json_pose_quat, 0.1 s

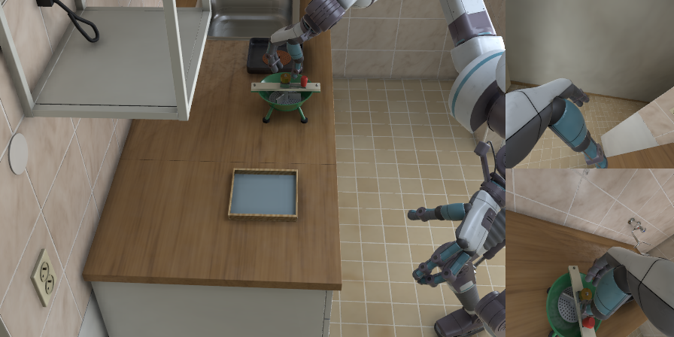R 543 -573 154, 0 0 -100, 43 -90 0, 42, tips 21 26 153, 33 89 154, 9 89 155. L 622 200 219, 67 -46 -58, -45 -88 17, 119, tips 21 14 152, 30 -130 154, 6 -130 154. Base. Camera 1248 831 1216, -28 -67 -68, -91 41 -3
{"right": {"position": [0.543, -0.573, 0.154], "rotation": [0.001, 0.976, 0.219, -0.001], "gripper": 0.042, "thumb": [0.021, 0.026, 0.153], "index": [0.033, 0.089, 0.154], "middle": [0.009, 0.089, 0.155]}, "left": {"position": [0.622, 0.200, 0.219], "rotation": [0.180, 0.873, -0.173, 0.419], "gripper": 0.119, "thumb": [0.021, 0.014, 0.152], "index": [0.030, -0.130, 0.154], "middle": [0.006, -0.130, 0.154]}, "base": [0.000, 0.000, 0.000]}

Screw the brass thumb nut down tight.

{"right": {"position": [0.543, -0.573, 0.153], "rotation": [-0.001, 0.909, 0.417, 0.002], "thumb": [0.022, 0.027, 0.153]}, "left": {"position": [0.622, 0.199, 0.219], "rotation": [0.178, 0.873, -0.173, 0.419]}}
